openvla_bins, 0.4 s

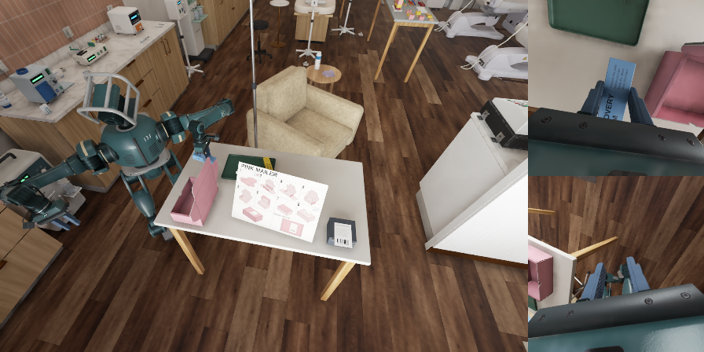R -806 204 1002, 32 65 69, -90 44 0, 35. L -316 -105 1329, 8 65 75, -18 75 -63, 39. Base. Camera 1929, 0 -64 -76

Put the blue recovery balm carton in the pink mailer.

128 128 128 128 128 128 82 106 190 77 124 145 119 81 128 128 128
